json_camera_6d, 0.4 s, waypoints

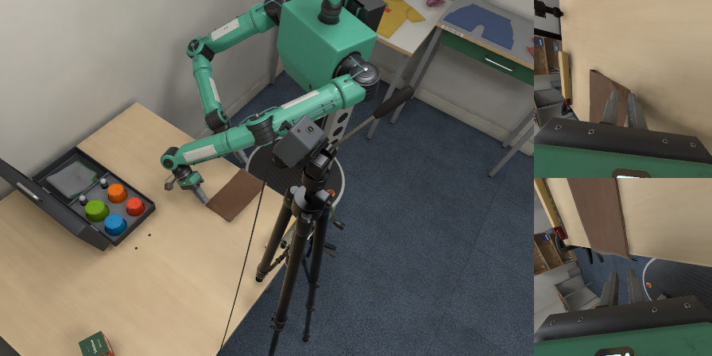R -100 -78 1754, 53 77 37, -63 7 77, 15. L -247 87 1621, 52 77 36, -63 7 77, 15. Base. Camera 1418, 11 -58 -81
{"right": {"position": [-0.100, -0.078, 1.754], "rotation": [-0.565, 0.640, -0.521, -0.635, 0.066, 0.770], "gripper": 0.015}, "left": {"position": [-0.247, 0.087, 1.621], "rotation": [-0.573, 0.633, -0.520, -0.629, 0.067, 0.775], "gripper": 0.015}, "base": [0.000, 0.000, 0.000]}

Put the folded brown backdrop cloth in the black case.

{"right": {"position": [-0.122, -0.106, 1.743], "rotation": [-0.568, 0.639, -0.519, -0.681, -0.010, 0.732], "gripper": 0.015}, "left": {"position": [-0.268, 0.058, 1.609], "rotation": [-0.575, 0.632, -0.520, -0.681, -0.017, 0.732], "gripper": 0.015}, "base": [0.000, 0.000, 0.000]}
